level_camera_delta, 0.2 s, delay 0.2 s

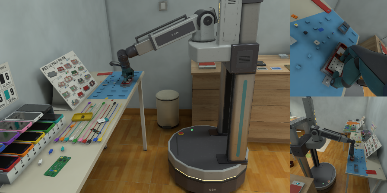R -177 604 1647, -2 99 -15, 17 16 97, 20, tips 16 21 106, 17 75 105, 6 35 84, -8 29 73, -18 32 66. Base. Camera 1405, -3 40 91, 100 7 0

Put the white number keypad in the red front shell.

R504488500503500499501t501500500m500501503r500502504l500501504 B500500500
